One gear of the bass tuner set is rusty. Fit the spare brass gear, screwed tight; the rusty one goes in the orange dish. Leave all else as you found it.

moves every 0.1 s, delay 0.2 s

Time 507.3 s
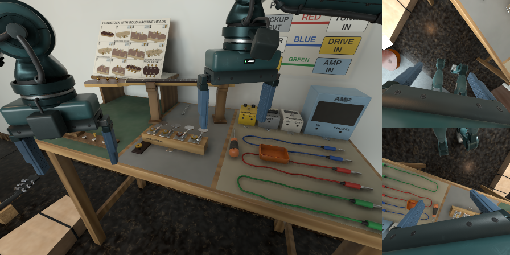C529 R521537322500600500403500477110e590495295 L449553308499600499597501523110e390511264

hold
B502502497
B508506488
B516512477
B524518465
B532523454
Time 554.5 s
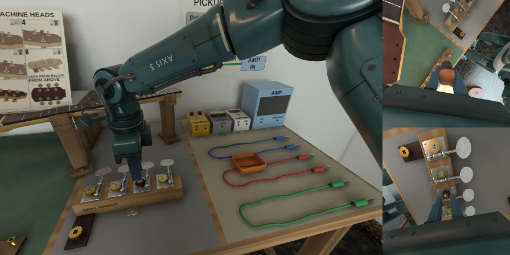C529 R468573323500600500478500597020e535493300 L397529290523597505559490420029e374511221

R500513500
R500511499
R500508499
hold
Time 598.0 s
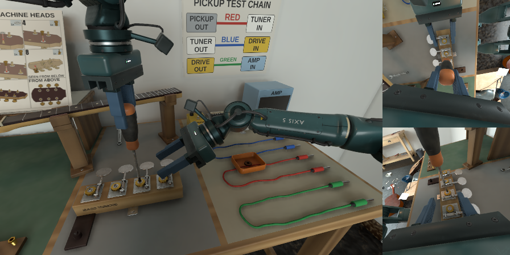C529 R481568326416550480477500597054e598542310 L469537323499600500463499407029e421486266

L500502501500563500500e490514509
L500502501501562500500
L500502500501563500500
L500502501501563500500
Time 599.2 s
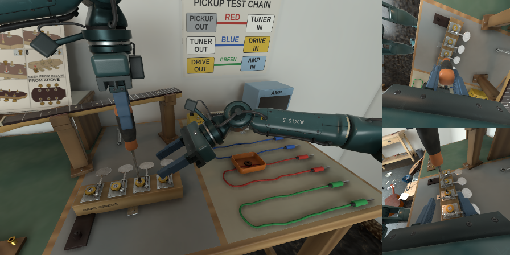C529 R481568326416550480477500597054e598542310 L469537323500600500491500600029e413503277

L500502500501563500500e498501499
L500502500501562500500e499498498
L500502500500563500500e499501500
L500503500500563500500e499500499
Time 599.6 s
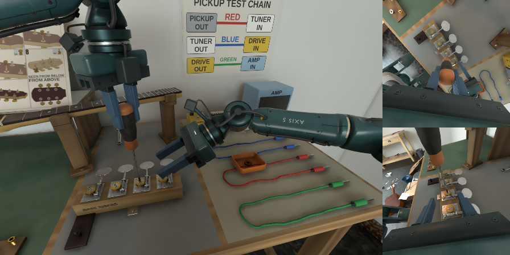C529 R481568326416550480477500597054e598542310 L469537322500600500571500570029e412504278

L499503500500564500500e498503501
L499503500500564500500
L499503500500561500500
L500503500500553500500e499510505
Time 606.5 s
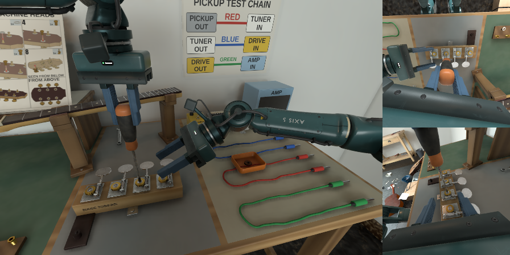C529 R481568326416550480477500597054e598542310 L469537323500600500403500525029e415495272

L500502500501563500500
L500502500501562500500
L500502501501562500500
L500502501500563500500e497512507
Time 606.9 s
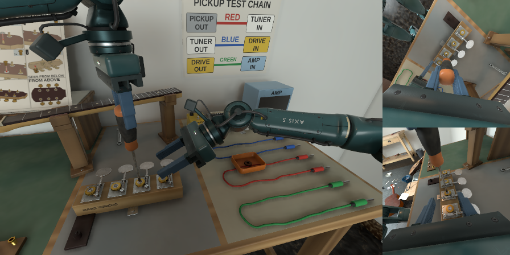C529 R481568326416550480477500597054e598542310 L469538323500600500459500591029e413501276

L500502501500562500500
L500502500501563500500e498505502
L500502500501564500500e498504501
L499503500501563500500e498500498
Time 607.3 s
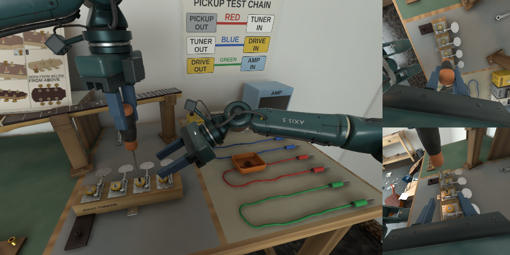C529 R481568326416550480477500597054e598542310 L469538323500600500544500590029e413505278

L499503500500563500500e498502500
L499503500500563500500e499499499
L500503500500564500500
L500503500500562500500e499507504
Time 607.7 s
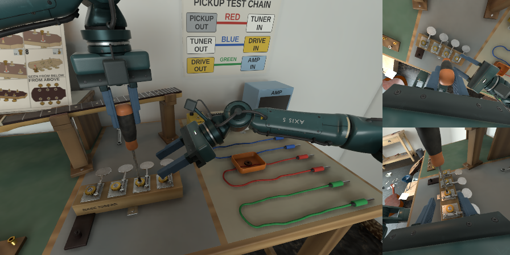C529 R481568326416550480477500597054e598542310 L469538322500600500598500522029e412504278

L500503501500553500500
L499503500500542500500
L500503500500524500500
L500503500500510500500
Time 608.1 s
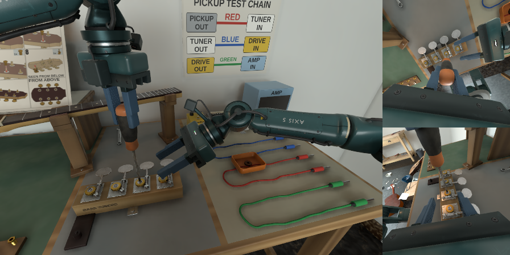C529 R481568326416550480477500597054e598542310 L468538322499600500584500445029e412507279

hold
hold
L500499501
L500495501500498500500
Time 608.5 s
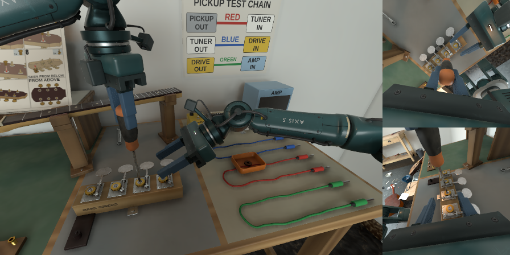C529 R481568326416550480477500597054e598542310 L468538322499600500575500434029e412508280

L500492500500486500500
L500491500500472500500
L501493500500457499500e503487494
L501495500500448499500e503480488
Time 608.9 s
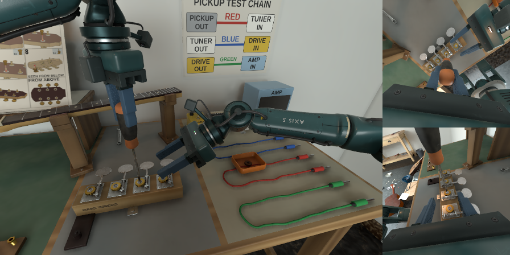C529 R481568326416550480477500597054e598542310 L468536322499600500583500444029e413506279

L501496500500444500500e505477486
L500498500500443500500e505481488
L501500501500442499500
L500500500500444499500
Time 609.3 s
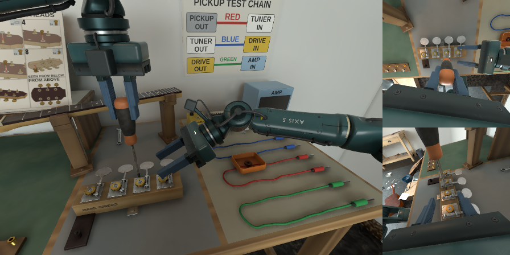C529 R481568326416550480477500597054e598542310 L469534322500600500599500515029e415498274

L500500500500460500500e504490494
L501499500500477500500
L500500500500489500500
hold
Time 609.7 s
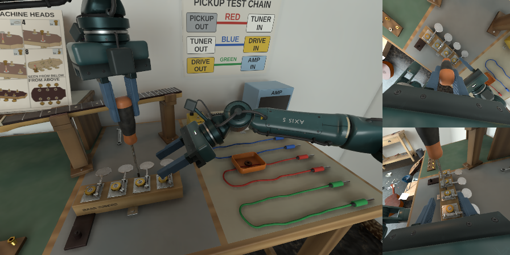C529 R481568326416550480477500597054e598542310 L469534323500600500568500573029e416494272

hold
L500499500
hold
hold
L501504500
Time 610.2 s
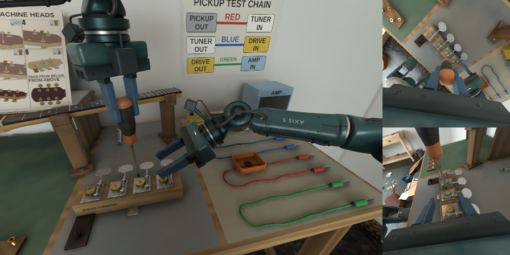C529 R481568326416550480477500597054e598542310 L469534322500600500564500577029e416494271

L501508500
L500509500
L500507499
L500506499
L500506500500502500500
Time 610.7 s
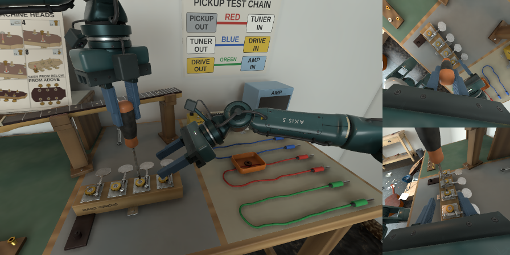C529 R481568326416550480477500597054e598542310 L469537323500600500564500577029e415495272

L500504501500514500500
L500504501500529500500
L500504501500544500500e496510506
L499504500500554500500e495512506
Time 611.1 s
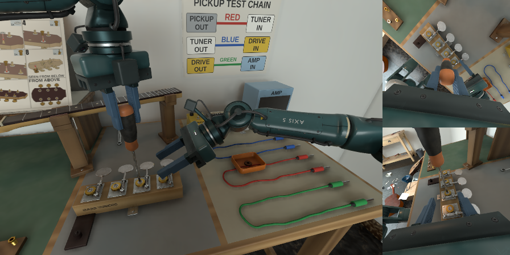C529 R481568326416550480477500597054e598542310 L469538322500600500573500568029e414497273

L499504500500559500500e495513507
L499504501500559500500e495514508
L499504501500552500500e496512507
L499504501500541500500
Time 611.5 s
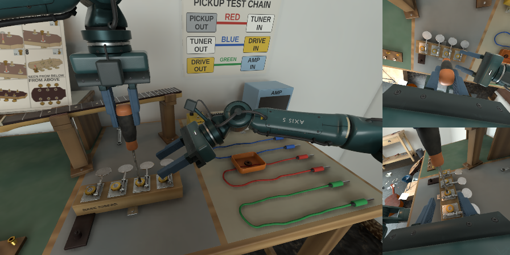C529 R481568326416550480477500597054e598542310 L469538322500600500600500501029e413501276

L500504500500526500500
hold
hold
hold
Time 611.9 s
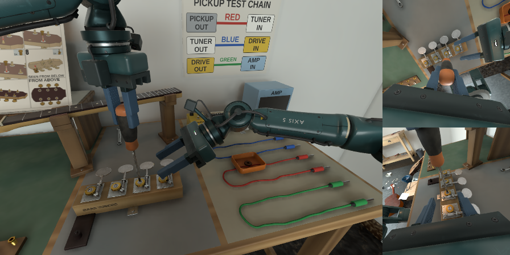C529 R481568326416550480477500597054e598542310 L468538322500600500590500456029e412504277

L500504500500509500500
L500504500500516500500
L500504500500519500500
L500504501500519500500
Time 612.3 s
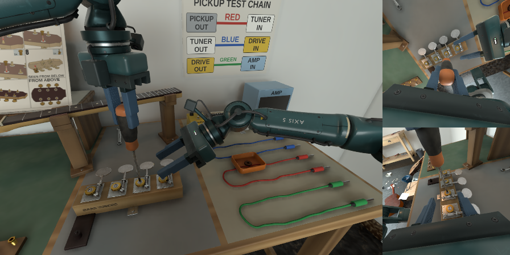C529 R481568326416550480477500597054e598542310 L468538322500600500587500451029e412504277

L500504501500514500500
hold
hold
R502496498501500498500 L500499500
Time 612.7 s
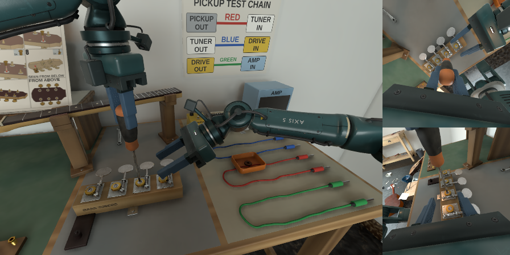C529 R481568326416550480477500597054e598542310 L468538322500600500577500436029e412505278

R505491496501500496500 L500493500500502499500
R509482492502500494500 L499484497501497495500
R513474488502500492500 L500475493502489490500
R517464484502500491500e508470490 L508478487502479482500e478496484
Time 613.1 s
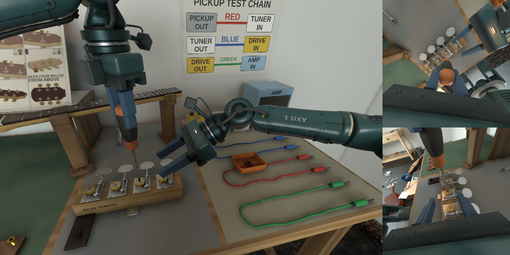C529 R483566325418553481477500597054e599538309 L468538322500600499577499436029e411505277

R519461482502500491500e509470488 L516497484499472477500e471505484
R518461482502500491500e507473488 L525512482497468474500e467514484
R515466482502500492500e503477491 L530521480494468473500e468520486
R509474485501500493500 L527528481491470472500e466525485
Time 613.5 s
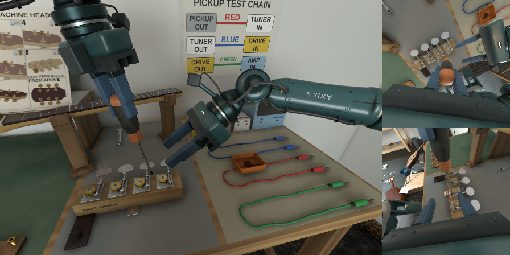C529 R490551318425564483478500597054e602526305 L472532317526597505590478463029e401506271

R502485487501499495500 L520529483489472472500
R492500489500499497500 L512525487490478477500
R485512492 L506518491492484483500
R482517495 L502510496495492490500
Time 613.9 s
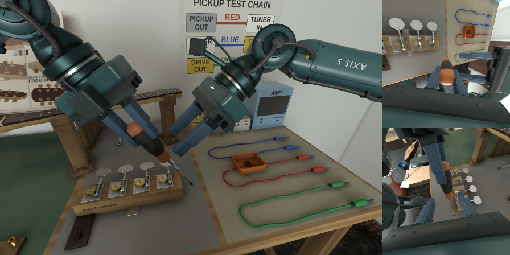C529 R493542312431570484477500597054e601520304 L482543310556582512582443505029e388517265

R483517496
R487513497
R491510497500500500460
R496505499500500500460
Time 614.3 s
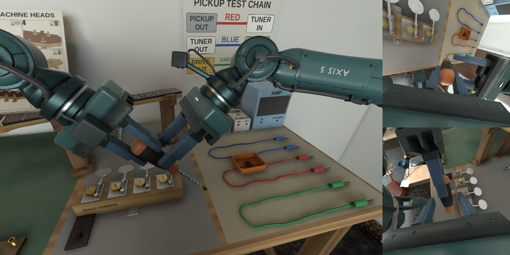C529 R486549310431571484477500597054e597521307 L483547309564575514573434516029e385520262

R499502500500500500460
R500500500500500500460
hold
hold
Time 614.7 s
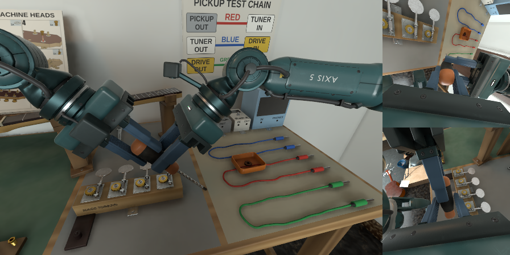C529 R484551310431571484477500597033e596521308 L483547309564575514574434516029e385520263

hold
hold
L501500500500499500524
hold
hold
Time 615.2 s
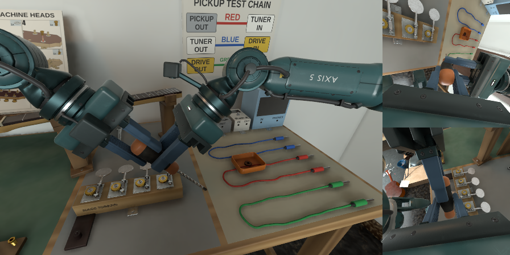C529 R484551310431571484477500597033e596521308 L483546309564575514573434517034e385520262

hold
hold
hold
L496497499
L491491498
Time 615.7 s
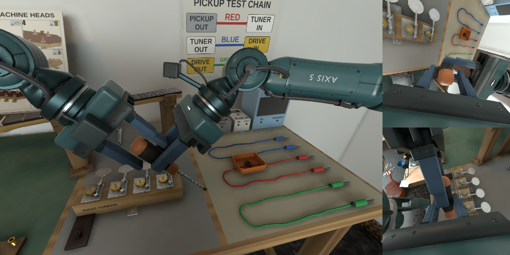C529 R484551310431571484477500597033e596521308 L484547309564575515573434517053e385520263

L482480497
L474469495
R501500502503498499500 L467462494
R504502505507494498500 L466460493e492492480
